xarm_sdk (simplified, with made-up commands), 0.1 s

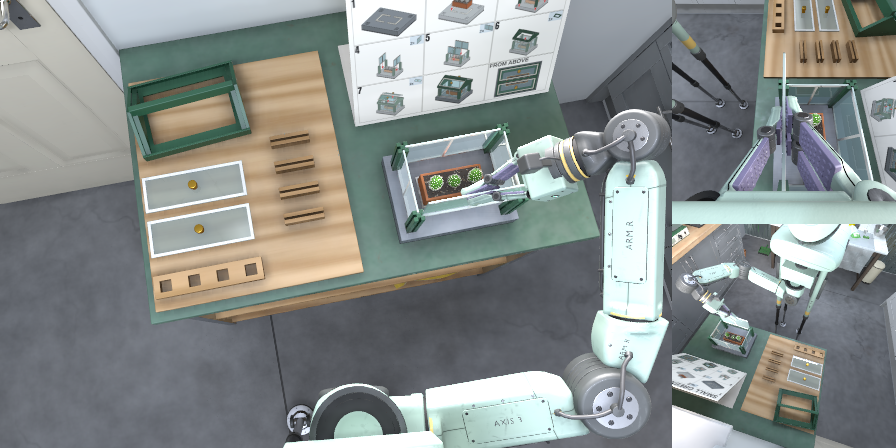R 570 -229 203, -8 69 -72, 99 12 0, 2. Base. Camera 354 26 1035, 22 -2 -98, -7 -100 1
arm.set_servo_cartesian([570.1, -229.4, 202.7, -179.9, -44.1, 96.7])
arm.set_gripper_position(16)
base.move(0.0, 0.0, 0.0)

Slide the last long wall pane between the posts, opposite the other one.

arm.set_servo_cartesian([570.0, -230.8, 174.1, -180.1, -44.9, 96.8])
arm.set_gripper_position(0)
